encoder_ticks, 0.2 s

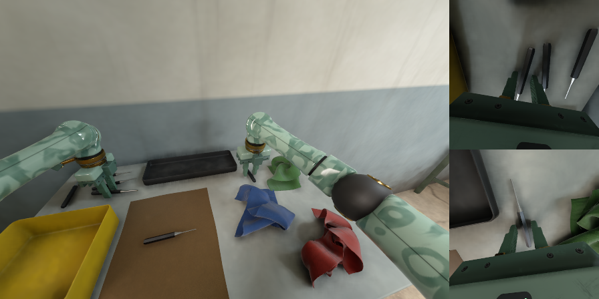R joints 93 9 -61 55 101 -120 -116, 684 -100 857, 12 3 -99, 26 -96 1, 29. L joints 89 54 -64 80 121 -124 -18, 591 395 852, 0 0 -100, 99 11 0, 27. Torso joints 190. Base. Head 0 32. Camera 226 0 1244, 85 0 -52, 0 -100 0
3104,2149,1350,2668,3202,683,732,29,3058,2659,1316,2954,3429,633,1848,27,190,0,0,2048,2048,2407

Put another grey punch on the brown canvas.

3105,2149,1350,2669,3202,682,733,29,3059,2659,1315,2953,3430,632,1849,27,190,0,0,2048,2046,2407
